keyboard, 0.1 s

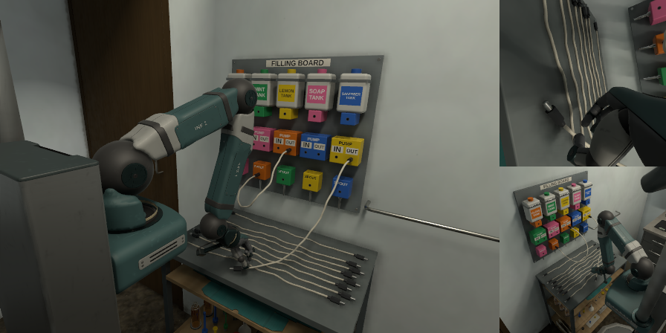R 19 562 776, 49 87 -10, 19 1 98, 6, tips 18 32 106, 18 62 107, 7 44 74. Base. Camera 591, 1 28 96, 100 -3 0

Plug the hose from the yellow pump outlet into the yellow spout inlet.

> a2 f10 w1
